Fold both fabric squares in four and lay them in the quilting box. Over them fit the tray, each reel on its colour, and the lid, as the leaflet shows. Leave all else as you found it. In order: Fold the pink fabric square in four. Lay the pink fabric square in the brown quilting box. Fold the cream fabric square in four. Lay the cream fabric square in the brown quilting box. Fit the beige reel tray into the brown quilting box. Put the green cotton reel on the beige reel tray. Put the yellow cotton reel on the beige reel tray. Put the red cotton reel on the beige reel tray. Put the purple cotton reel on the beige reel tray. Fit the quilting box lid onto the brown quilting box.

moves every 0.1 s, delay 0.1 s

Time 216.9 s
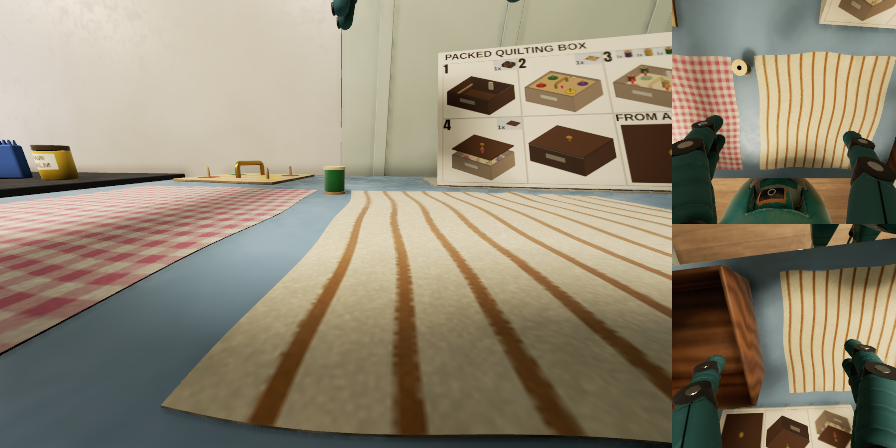C516 R578467275500600500402500521126t500425646i512574647m488574647e630436228 L517463312501600500598499479126t500575645i512426647m488426647e444422312 E513516

hold
E490509
E466529
E439552
E423566
E428561
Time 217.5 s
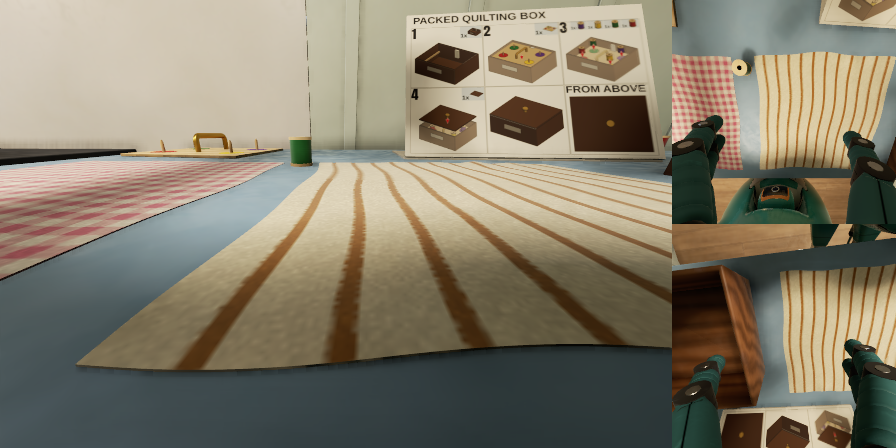C522 R572465283500600500400500510126t500425646i512574647m488574647e629434243 L507461314501600500599499490126t500575645i512426647m488426647e435419305 E506522

E452541
hold
hold
hold
hold
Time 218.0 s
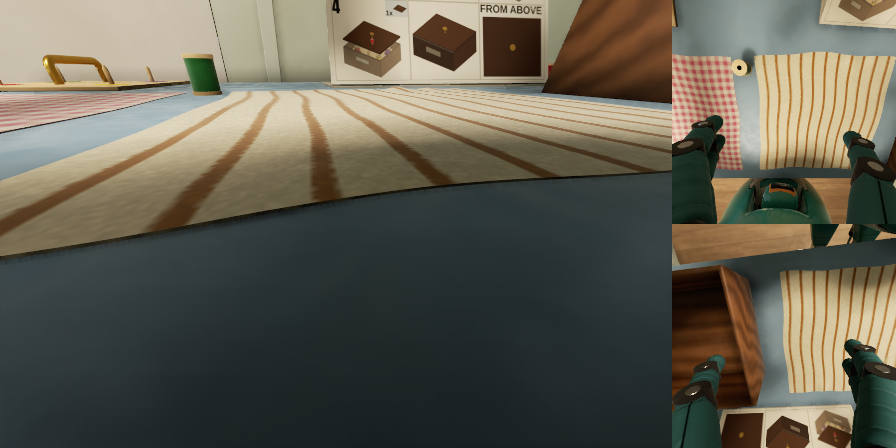C534 R555459302500600500401500484126t500425646i512574647m488574647e621429277 L485456314501600500599499515126t500575645i512426647m488426647e417414288 E491534

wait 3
R500496500e500499501 L500496500e500501502
R500491500e500495502 L500491499e501500504
R500486499e499490502 L500485499e501495504
R500481499501500500500e499485502 L500480500e502490502
R500476500e498483503 L500476500501500500500e503486501
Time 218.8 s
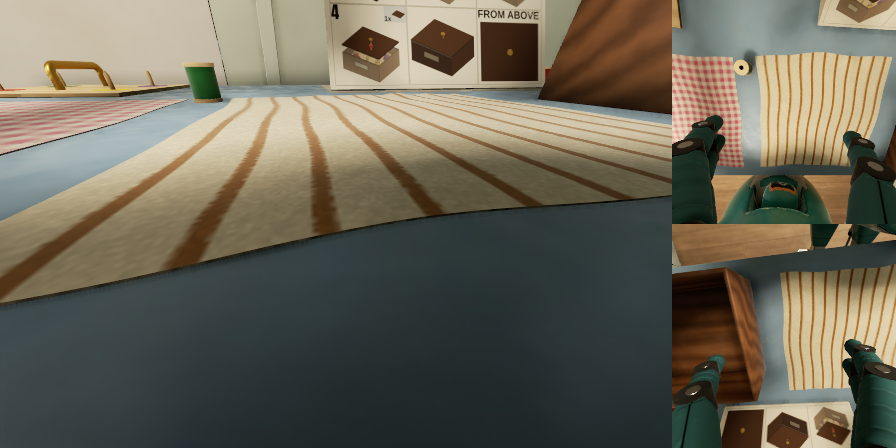C534 R555459301500600500401500484126t500425646i512574647m488574647e621429277 L485455314501600500599499516126t500575645i512426647m488426647e417417289 E491534

R500471500e497482504 L501472499e504484500
R500476500e498482502 L501476499e503484500
R500478500e499481501 L500479500e502483499
R500478500e499480499 L500478500e502481498
R500479499e499481499 L500479500e502481497
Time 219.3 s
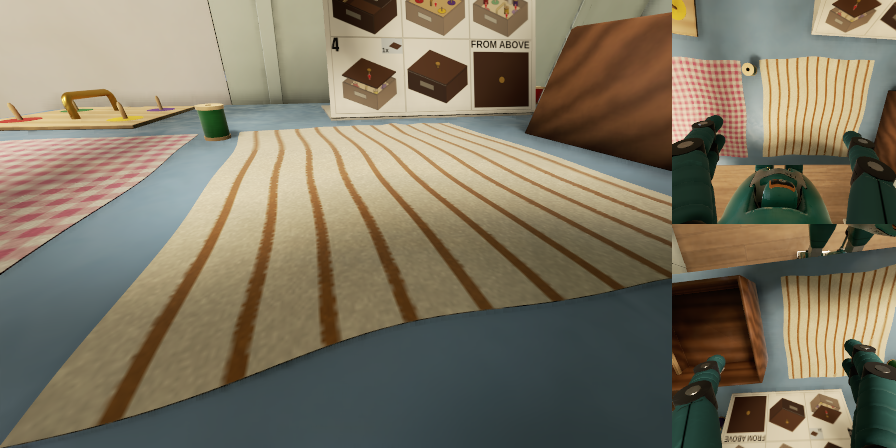C534 R555457300500600501401500484126t500425646i512574647m488574647e620430278 L485453313501600501599499516126t500575645i512426647m488426647e419418288 E491534

R500481499e500482499 L500480499e502482497
R500479500501500500500e499481499 L500479499501500500500e502482497
R500481500e500481498 L500481500e502482497
R500480499e500480497 L500480500e502480496
R500478499e500478497 L500478499e503478495
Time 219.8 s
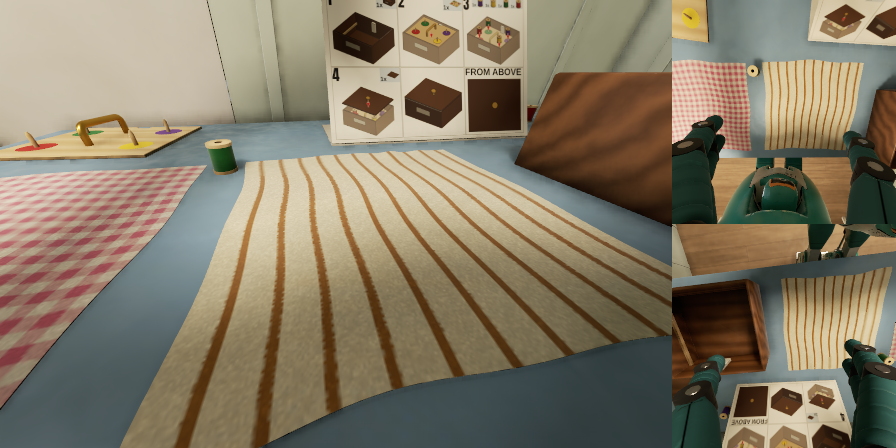C534 R555456299499600502401500484126t500425646i512574647m488574647e620430276 L485452311501600502599499516126t500575645i512426647m488426647e420419285 E491534

R501478499e500477496 L500477499e503477494
R501477500501500500500e500476495 L500477499e503476492
R500476500e499475495 L500476499e504475491
R500477499e498475494 L500477500e504475489
R500479500e498477494 L500479500e505477489
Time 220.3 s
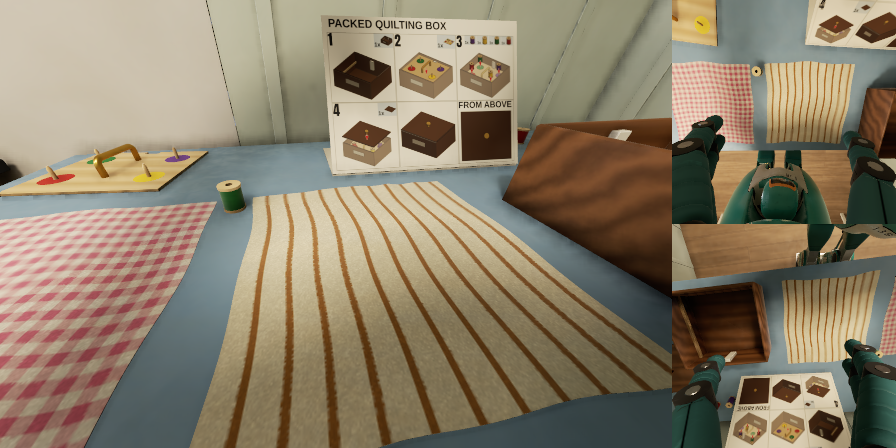C534 R556459296499600503401500484126t500425646i512574647m488574647e620434272 L485455309501600502599499516126t500575645i512426647m488426647e422423279 E491534

R500482500e498481495 L500483500e505481489
R500485501e497484496 L500486501e506483488
R500489502499500500500e497486494 L500491502500500500500e507485486
R500496503498500499500e496494498 L500498503499500500500e506493491
R500502503e497503503 L499503503498500500500e503502498
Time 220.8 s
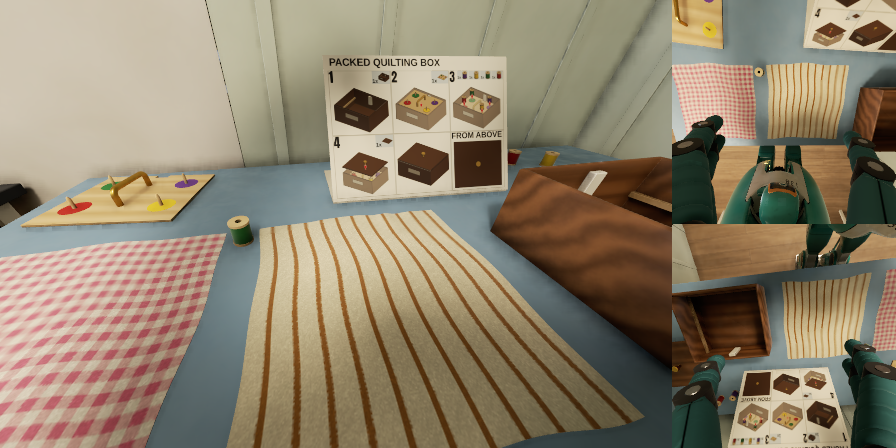C534 R556465295499600502401500484126t500425646i512574647m488574647e619440267 L486461308501600502599499516126t500575645i512426647m488426647e425428271 E491534

R500505502 L498507503
L500498501
hold
hold
hold
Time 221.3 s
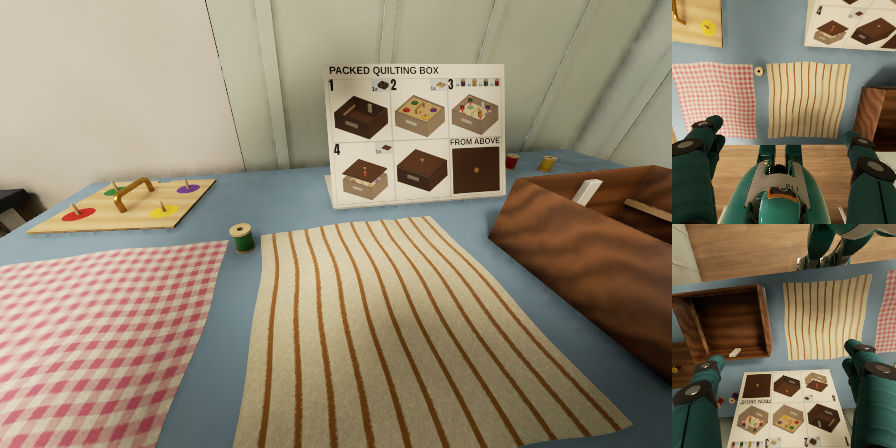C534 R556468296500600500401500484126t500425646i512574647m488574647e618442268 L485465309501600500599499516126t500575645i512426647m488426647e426430270 E491534

B499503500
B498507501
B496512501
R498498498500500500500 B494517502
B493521502
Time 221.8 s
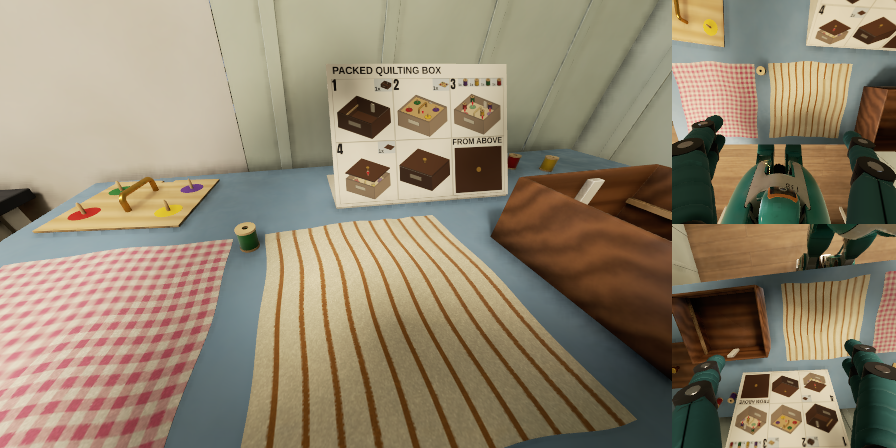C534 R556468296500600500401500484126t500425646i512574647m488574647e617442268 L486464309501600500599499516126t500575645i512426647m488426647e426430270 E491534

B492524502
R499499500 B490528503
B489531503
B488533503
B488535503
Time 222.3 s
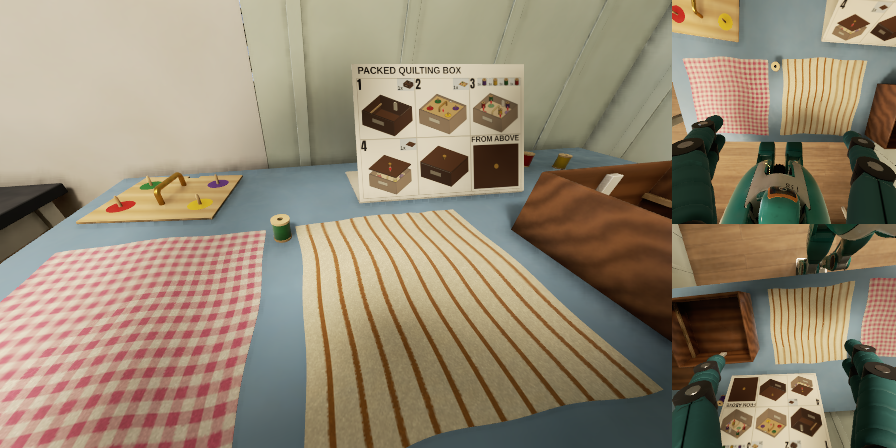C534 R556468296500600500401500484126t500425646i512574647m488574647e616442267 L486464309501600500599499516126t500575645i512426647m488426647e424430269 E491534

B488537504
B487538504
B487538504
B487538504
B487537504
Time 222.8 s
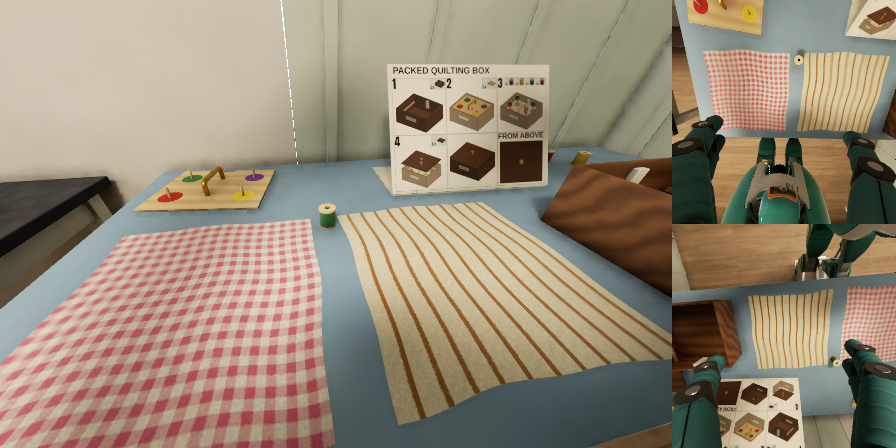C534 R556468296500600500401500484126t500425646i512574647m488574647e618442268 L485464309501600500599499516126t500575645i512426647m488426647e426430271 E491534

B487536503
B488534503
B489532503
B490529503
B492525503
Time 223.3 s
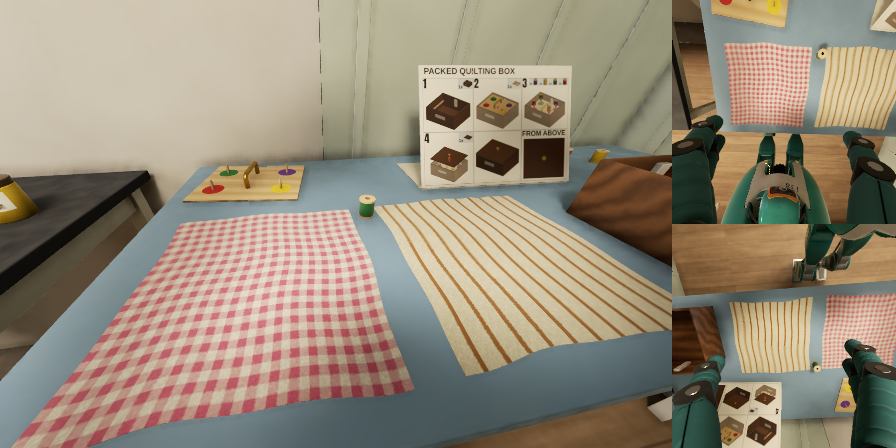C534 R556468296500600500401500484126t500425646i512574647m488574647e618442268 L485464309501600500599499516126t500575645i512426647m488426647e426430271 E491534

B493522502
B494518502
B495514501
B497509501
B498505500
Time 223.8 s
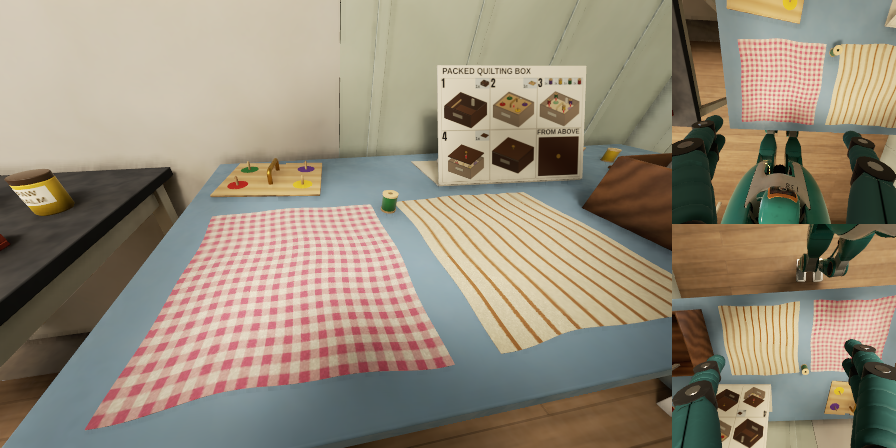C534 R556468296500600500401500484126t500425646i512574647m488574647e618442268 L485464309501600500599499516126t500575645i512426647m488426647e426430271 E491534

hold
hold
hold
hold
Rt500501500i500499500m500499500 L498502500500499500500t500499500i500501500m500501500
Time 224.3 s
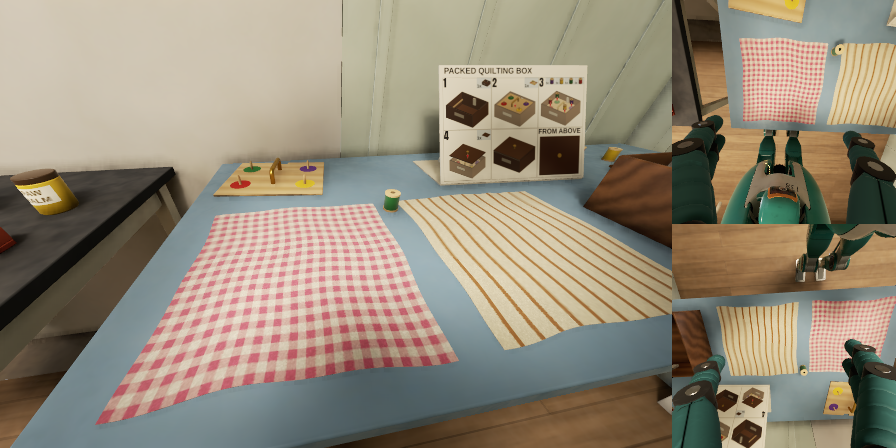C534 R556468296500600500401500484126t500425646i512574647m488574647e618442268 L485464309501600500599499516126t500575645i512426647m488426647e426430271 E491534

Rt500509500i500491500m500491500 L492511500500491500500t500491500i500509500m500509500e490497496
Rt500512500i500488500m500488500 L485520501500482500500t500488500i500512500m500512500e481498494
Rt500511500i500489500m500489500 L480524501500478500500t500489500i500511500m500511500e478503495
Rt500508499i500490499m500490499 L479527500500478500500t500491500i500511500m500511500
Rt500507500i500489500m500489500 L480526501500478500500t500493500i500511500m500511500
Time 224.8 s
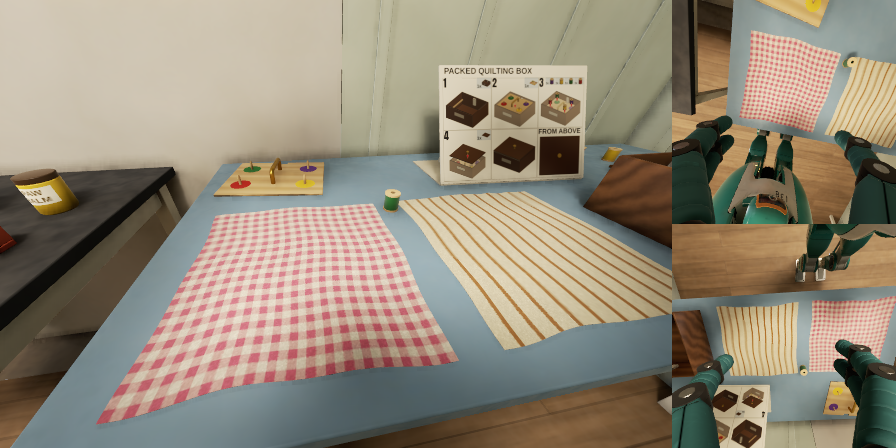C534 R556468296500600500401500484109t500436646i512562647m488562647e618442268 L480471309501600500593499536109t500564646i512437647m488437647e420430269 E491534

Rt500506500i500489500m500489500 L481525501500478500500t500494500i500511500m500511500
Rt500506500i500488500m500488500 L481525501500478500500t500494500i500511500m500511500
Rt500507500i500489500m500489500 L481525500500478500500t500494500i500511500m500511500
Rt500507500i500489500m500489500 L481526500500478500500t500493500i500511500m500511500
Rt500508500i500488500m500488500 L481526500500478501500t500492500i500511500m500511500
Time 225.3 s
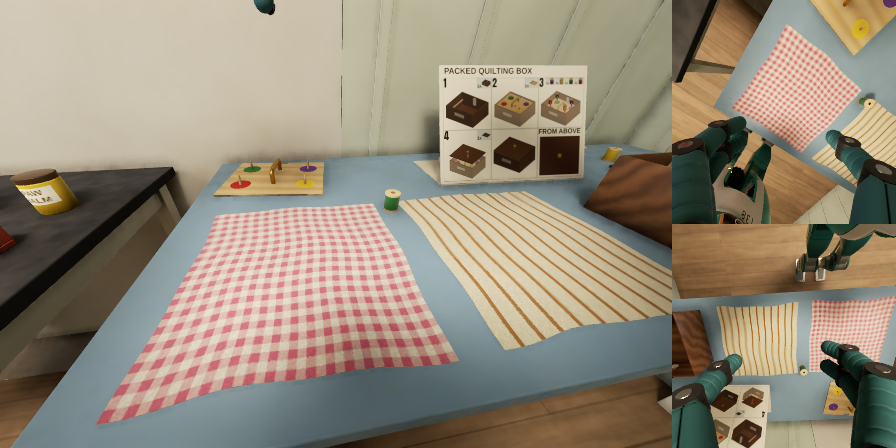C534 R556468296500600500401500484084t500445646i512547647m488547647e618442268 L470485309501600500571499571085t500555646i512453647m488453647e409436267 E491534

Rt500509500i500489500m500489500 L481525501500479501500t500491500i500511500m500511500
Rt500509500i500495500m500495500 L481525501500478500500t500491500i500505500m500505500
Rt500509500i500496500m500496500 L481525500500478500500t500491500i500505500m500505500
Rt500509500 L480526500500478500500t500491500
Rt500502499i500496499m500496499 L481526501500478500500t500499499i500503499m500503499
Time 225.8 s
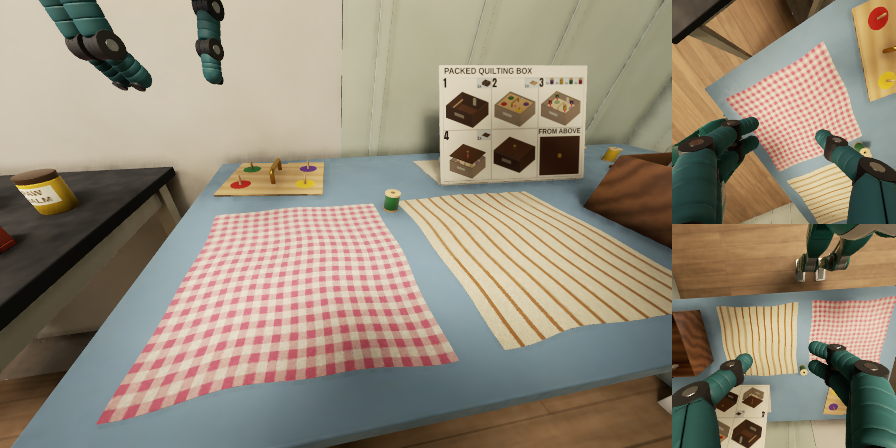C534 R556468296500600500401500484060t500458646i512535647m488535647e618442268 L459499309500600500536500593060t500542646i512465647m488465647e401441264 E491534

Rt500510498i500490498m500490498 L481526501500479500500t500490498i500510498m500510498
Rt500502500i500499500m500499500 L482523500500480501500t500499500i500501500m500501500
Rt500510498i500495499m500495499 L484521500500482501500t500490498i500506499m500506499
Rt500500501i500505501m500505501 L487518500500485500500t500500501i500496501m500496501
L490514501500488500500
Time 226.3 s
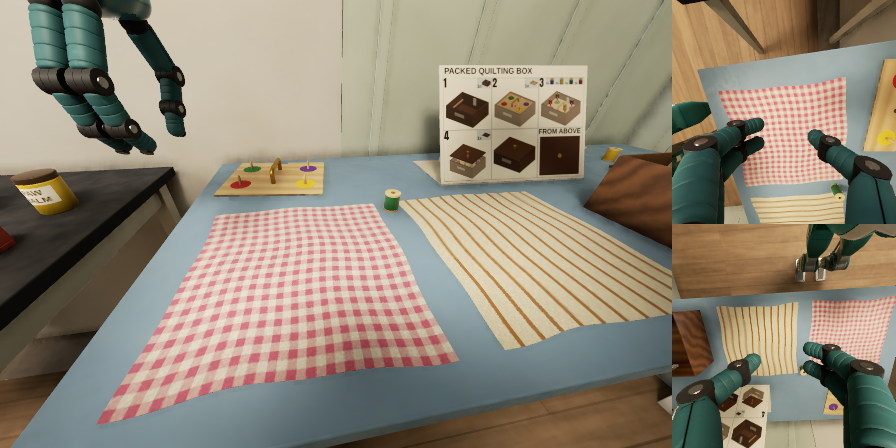C534 R556468296500600500401500484046t500466645i512529646m488529646e618442268 L450512310500600500499500600047t500535645i512470646m488470646e394447261 E491534

L493509501500492500500t500502501
L496505500500495500500
L498502500
hold
hold
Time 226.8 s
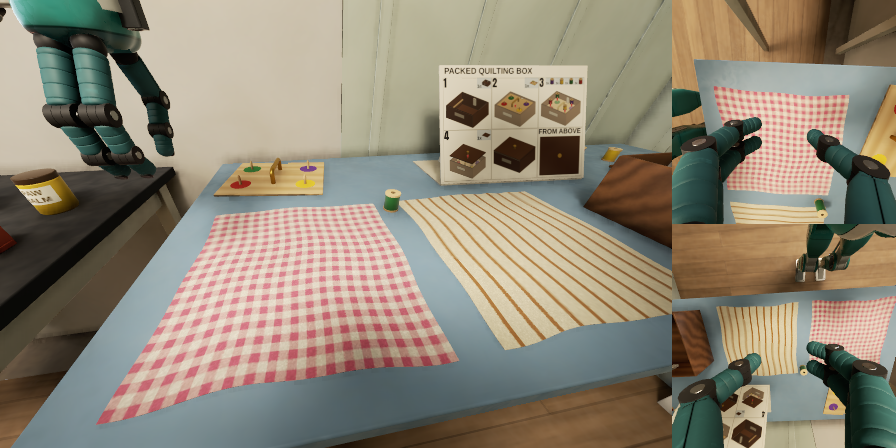C534 R556468296500600500401500484050t500466646i512533647m488533647e618442268 L446517310500600500485500599049t500534646i512468647m488468647e392449260 E491534

L500500500
hold
R500501501
R499502503501501500500
R498503505502503500500
R498505507503504500500
R497507510504504500500
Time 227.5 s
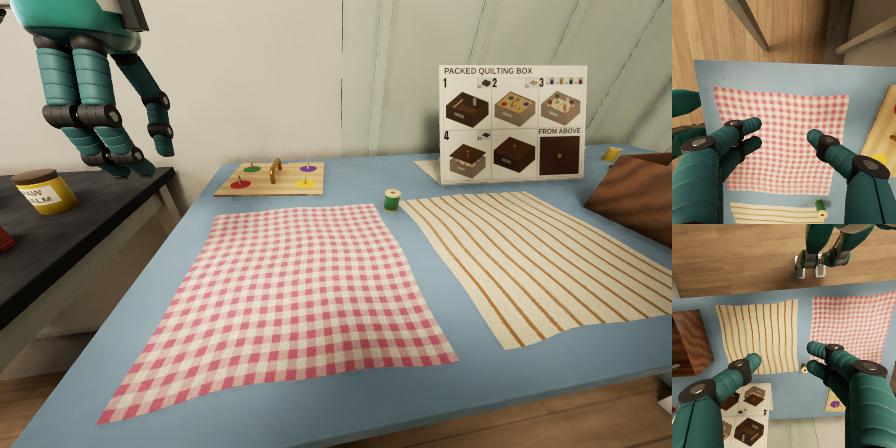C534 R555468297500600502401500486050t500466646i512533647m488533647e617443268 L446517310500600500485500599049t500534646i512468647m488468647e392449260 E491534

R496508513506506499500
R496509516507507499500
R495511519508508500500
R495512521509508501500
R494513523510509501500e498502503
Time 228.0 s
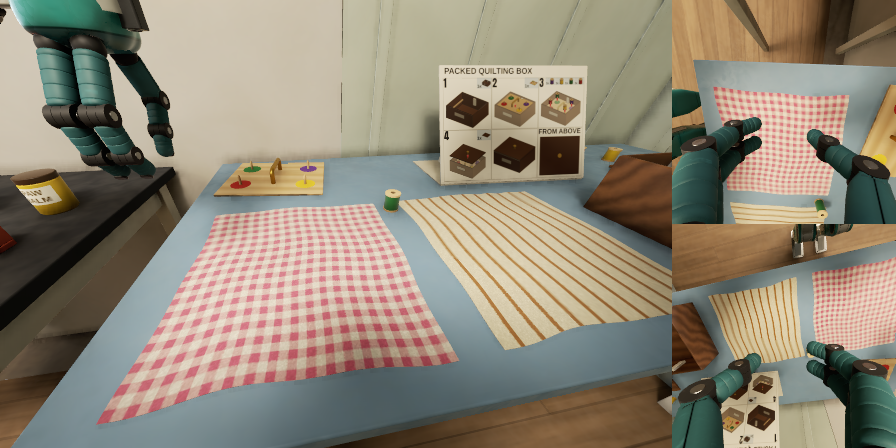C534 R553474306502599514400502499050t500466646i512533647m488533647e616444270 L446517310500600500485500599049t500534646i512468647m488468647e392449260 E491534

R493513525512509501500
R492513527513509501500
R492513528514509502500
R490513530515508503500e497505505
R489512530516508503500e496504505
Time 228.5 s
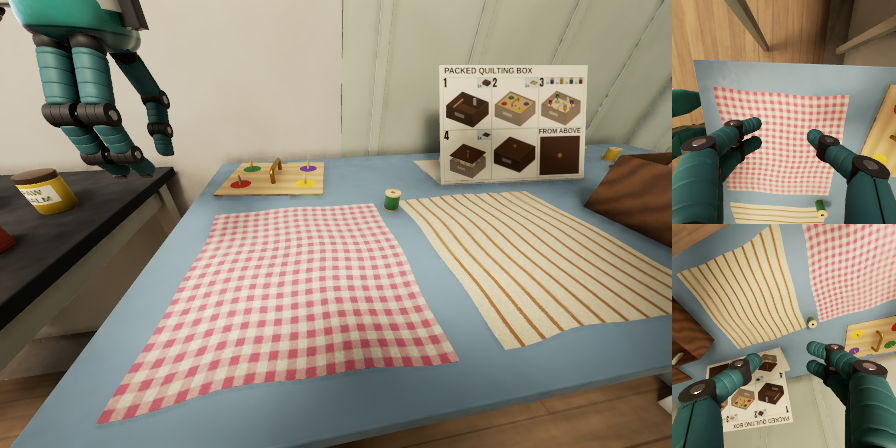C534 R549481321503593535401497516050t500466646i512533647m488533647e614447273 L446517310500600500485500599049t500534646i512468647m488468647e392448260 E491534

R487511530518507504500e496506506
R485510529519505505500e497508505
R483510529518504507500e496510506
R480505527519502508500e495509506
R477507524519500508500e495510507
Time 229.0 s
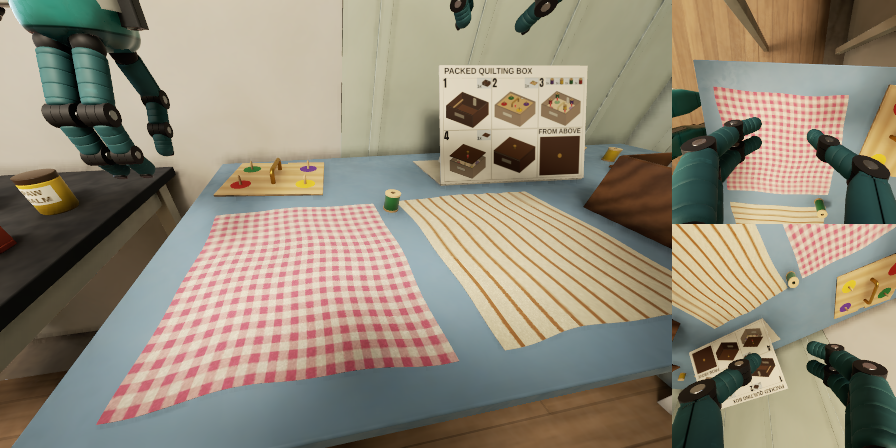C534 R541486338500578563405481524050t500466646i512533647m488533647e612451277 L446517310500600500485500599049t500534646i512468647m488468647e392449260 E491534

R472506521519497510500e495510507
R466503518519494512500e495510506
R458502514518489514500e494510506
R451502510515484515500e493508506
R450505506510481514500e493506506
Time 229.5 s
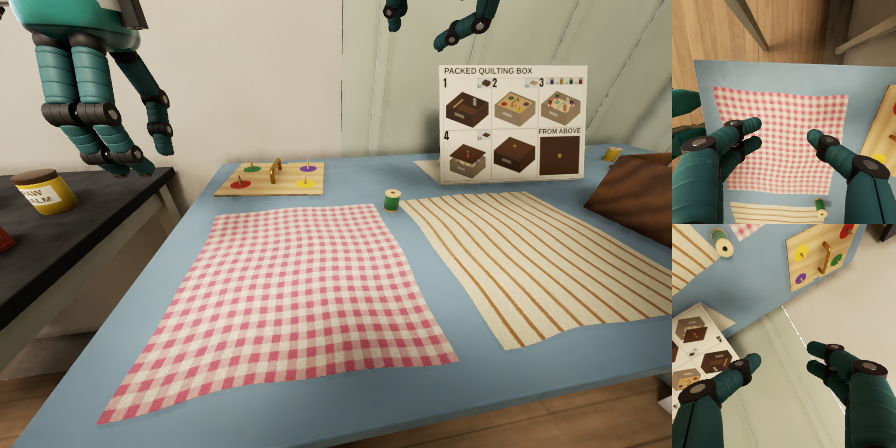C534 R525487348482553583409459507050t500466646i512533647m488533647e608456280 L446517310500600500485500599049t500534646i512468647m488468647e392448260 E491534

R452504503506479513500e494502505
R457503500503478511500e494499504
R461503496501478509500e495499504
R464502493500478508500e494498504
R468504490499478508500e494498504
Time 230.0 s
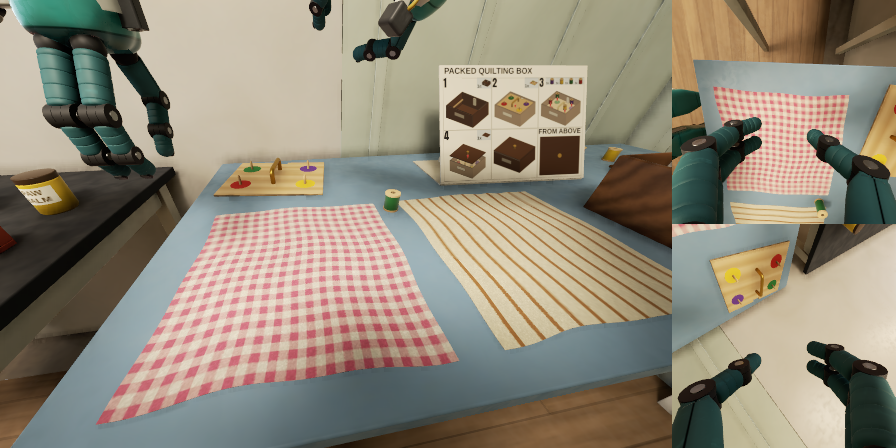C534 R499489348442537573425441470050t500466646i512533647m488533647e604457284 L446517310500600500485500599049t500534646i512468647m488468647e392449260 E491534

R471505486499477507500e494497503
R474506482499476506500e494498504
R478505479499476505500e494497504
R482507475499476504500
R485503471500475503500
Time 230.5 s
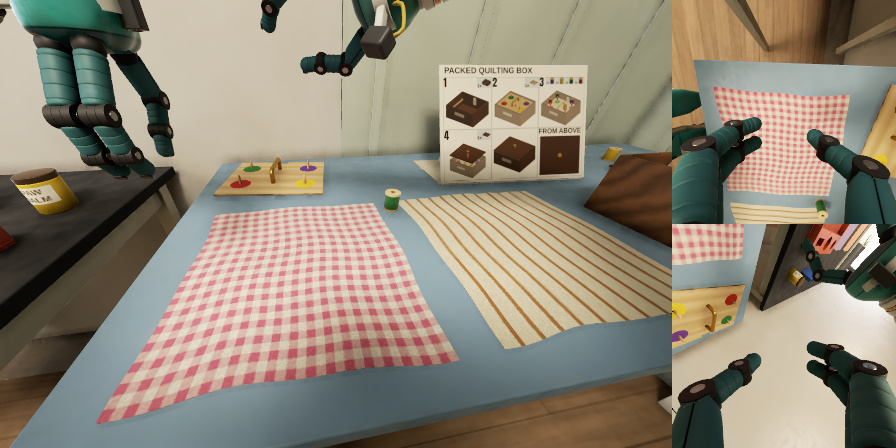C534 R482491338412529537454432443050t500466646i512533647m488533647e601455286 L446517310500600499485501599049t500534646i512468647m488468647e392449260 E491534

R490504467501473501500e493495503
R494505464503472498500e493496503
R499508461504471495500e493496503
R505512459506470492500e492495503
R511516460508470488500e492495503
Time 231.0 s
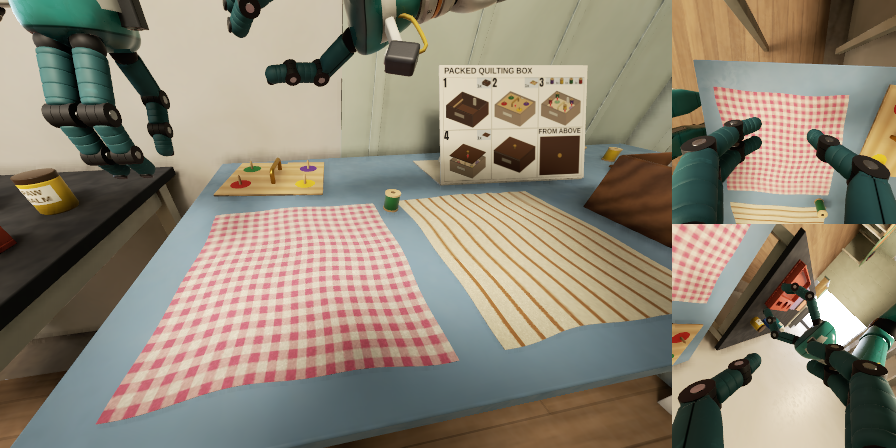C534 R479495318405531491486436424050t500466646i512533647m488533647e597454287 L446517310500600500485500599049t500534646i512468647m488468647e392449260 E491534

R515519465510472485500e492494503
R518521474511476484500e493495503
R520520482511480483500e493494503
R522519489512483483500e494494502
R523519495512485483500e494494502
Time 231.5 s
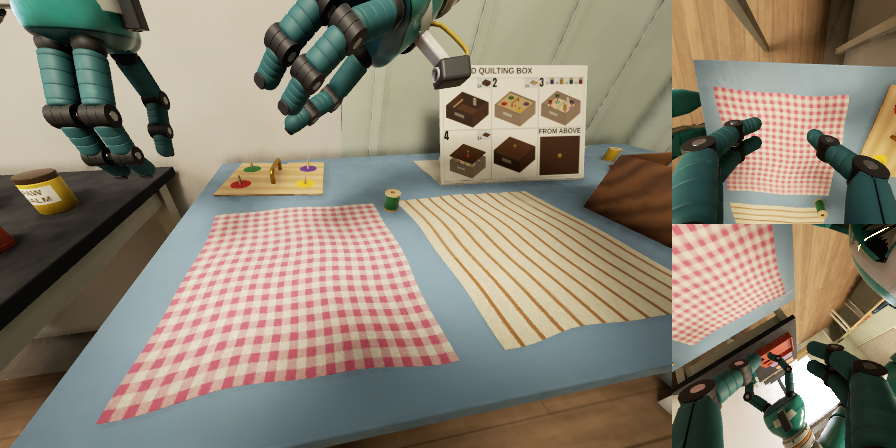C534 R489506302430560462507453412050t500466646i512533647m488533647e594451289 L446517310500600500485500599049t500534646i512468647m488468647e392449260 E491534

R523518501512488483500e494494502
R524516506513490482500e494495501
R524513509513491483500e495495501
R524510512512492484500e495495501
R523511514511494484500e495497502
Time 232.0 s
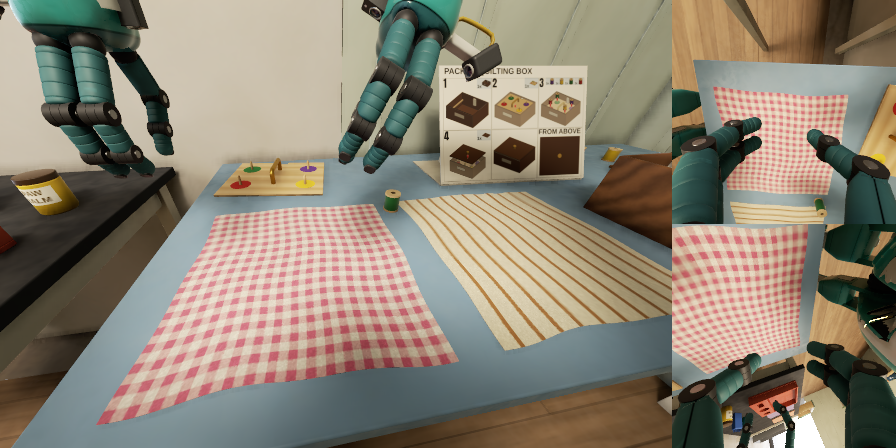C534 R501515304457584467514470406050t500466646i512533647m488533647e591448289 L446517310500600500485500599049t500534646i512468647m488468647e392448260 E491534

R520505516512496485500e495495501
R519504516511497486500e496496501
R518502516510497488500e497497501
R516500516510498489500e497497500
R514498515509499490500e497496500
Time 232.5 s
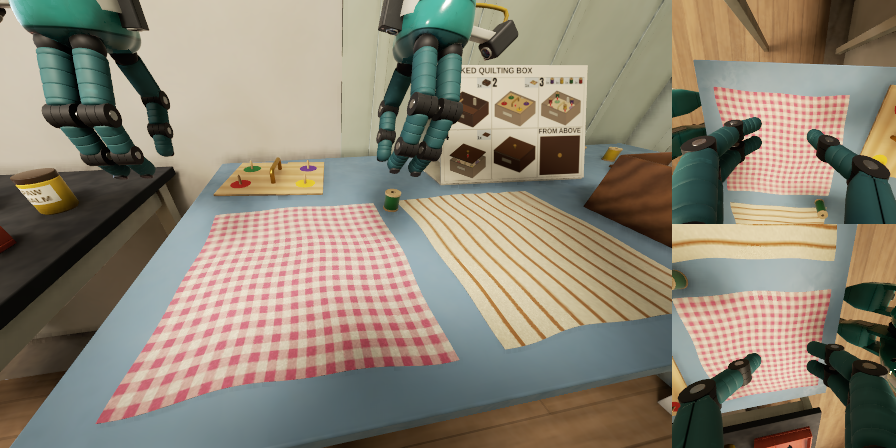C534 R514518313485598485516487402050t500466646i512533647m488533647e589447290 L446517310500600500485500599049t500534646i512468647m488468647e392449260 E491534

R512498513508499492500e498497500
R510499511507499493500e498499501
R508497510506500494500e499498500
R506498508504500496500
R505499505503500497500
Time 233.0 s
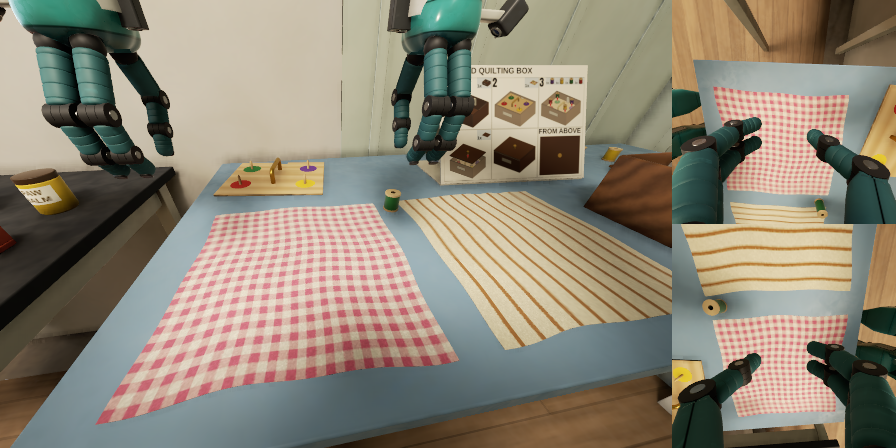C534 R519517320498600498515498401050t500466646i512533647m488533647e588445290 L446517310500600500485500599049t500534646i512468647m488468647e392448260 E491534

R503499503502500498500
hold
hold
hold
R498519500 L501519499
R497538500500499500500 L501538498500499500500
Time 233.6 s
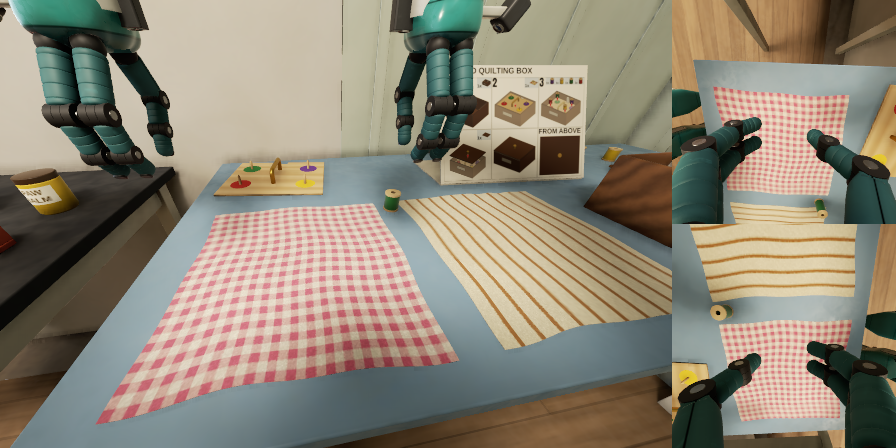C534 R521517321500600500515500401050t500466646i512533647m488533647e588445290 L446517310500600500485500599049t500534646i512468647m488468647e392449260 E491534

R496548499 L501548498500499500500
R496545500 L502546499501499500500
R496545499 L502546498
R497545499500499500500 L502544498
R498539500 L501539499500499500500
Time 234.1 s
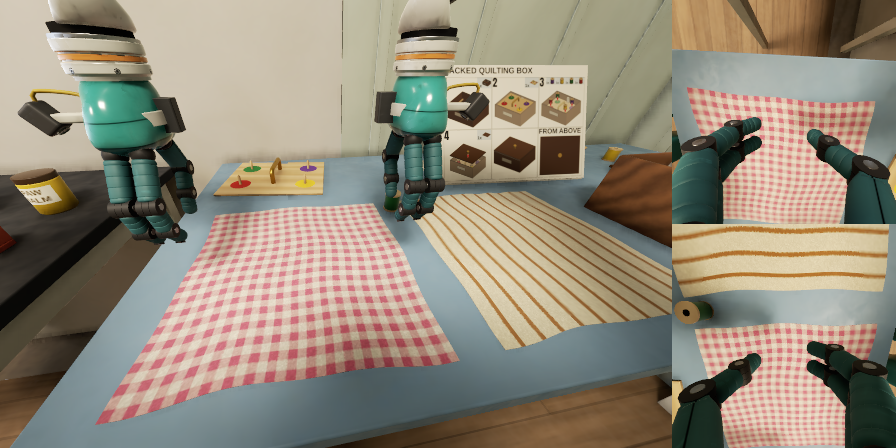C534 R519539321500600500516500401050t500466646i512533647m488533647e584457293 L447540309500600500483500599049t500534646i512468647m488468647e393460263 E491534

R498532500 L501532499
R499524500 L500524499
R500518500 L500517500
R500511500 L500511500
R500507499 L500508499
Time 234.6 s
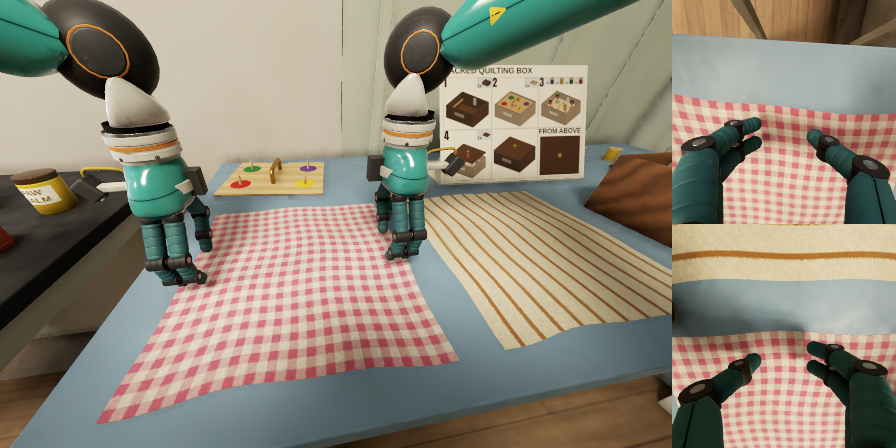C534 R518555321500600500517500401050t500466646i512533647m488533647e581466295 L448555309500600500482500598049t500534646i512468647m488468647e395469264 E491534

R500503500 L500503500
hold
hold
hold
R500501500 L500501500
R500502500 L500503500
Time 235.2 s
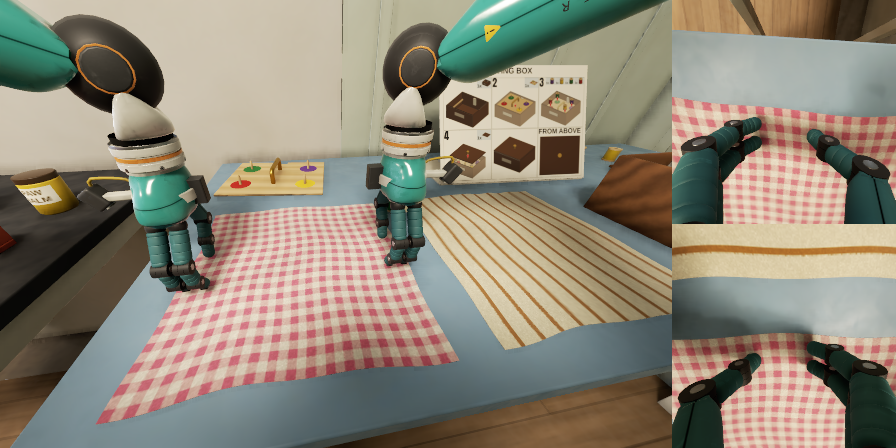C534 R518557321500600500517500401050t500466646i512533647m488533647e581468295 L448557309500600500482500598049t500534646i512468647m488468647e395471264 E491534

R500504500 L500504500
R500504500 L500505500
R500504500 L500505500
R500505500
hold
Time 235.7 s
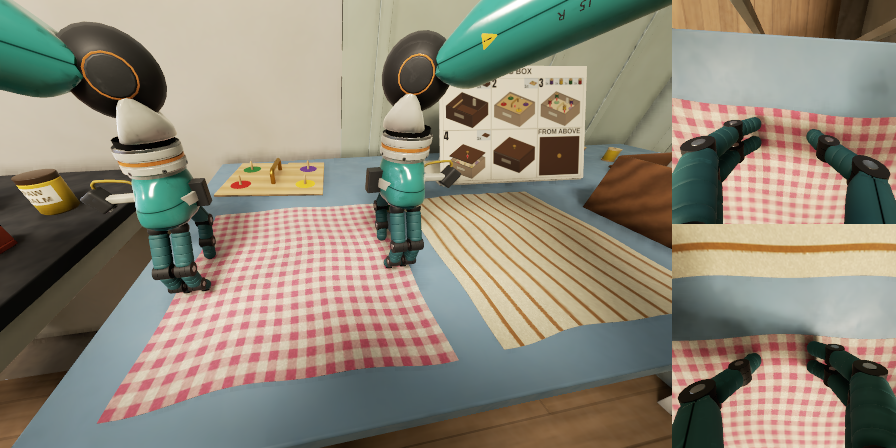C534 R518559322500600500517500401050t500466646i512533647m488533647e581469295 L448558309500600500482500598049t500534645i512467647m488467646e396471265 E491534

hold
Rt500505500i500495500m500495500 L500505500t500495500i500505500m500505500
R500504502 L500505502
R500504503 L499504503
R500503503t500505500i500495500m500495500 L499503503t500495500i500505500m500505500
R500503503t500505500i500495500m500495500 L499503503t500495500i500505500m500505500
R500503503t500505500m500495500 L499503503t500495500
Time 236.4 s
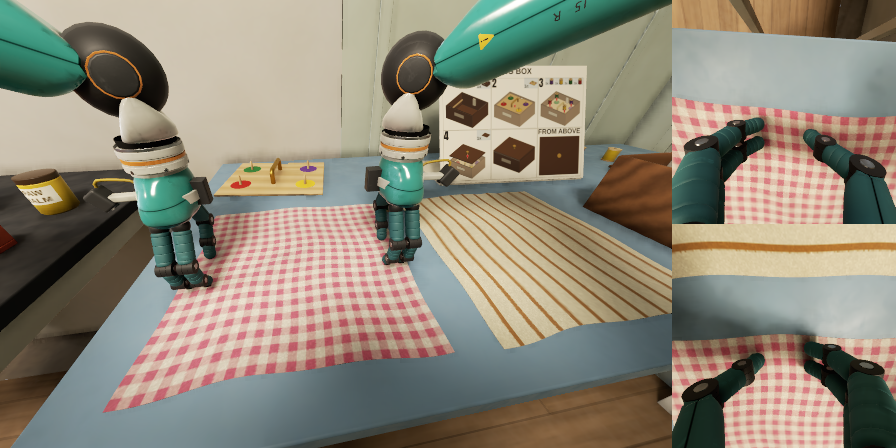C534 R517559323500600500517500401042t500470645i512529646m488529646e580469295 L448558310500600500482500598041t500529645i512471646m488471646e396471265 E491534

R500503503t500505500i500495500m500495500 L499503503t500495500i500505500m500504500
R500503502t500505500i500496500m500495500 L499503502t500495500i500505500m500504500
R500503502t500504500i500496500 L499503502500500500500t500496500m500504500
R500503502t500504500i500496500m500495500 L499503502t500496500i500504500m500504500
R500503503t500504500i500496500 L499503503t500496500i500504500m500504500
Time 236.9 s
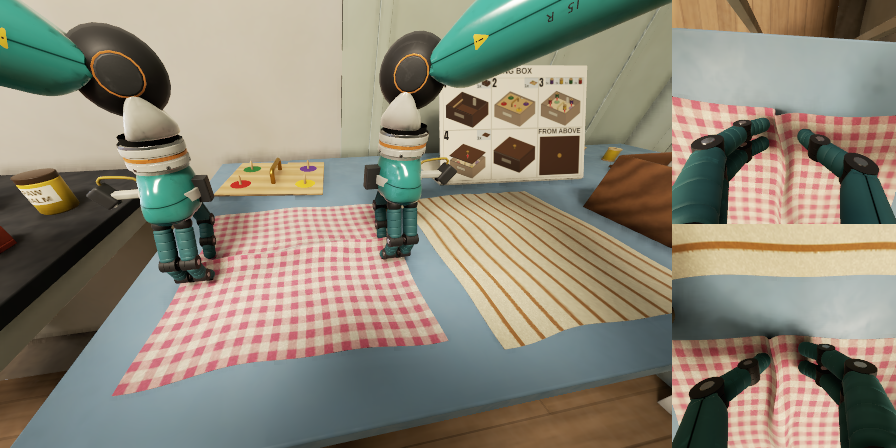C534 R517559324500600500517500401029t500477645i512523646m488523646e580469295 L447558312500600500482500598029t500523645i512477646m488477646e396472265 E491534

R500504503t500504500i500496500m500496500 L499503503t500496500i500504500m500504500
R500504502t500504500i500496500m500496500 L499504503t500496500i500504500m500504500
R500504502t500503501i500496501m500496501 L499504502t500496501i500504501m500504501
R500504503t500503501i500496501m500496501 L499504502t500497501i500504501m500504501
R500504503t500504500i500496500m500496500 L499504502t500496501i500504501m500504501
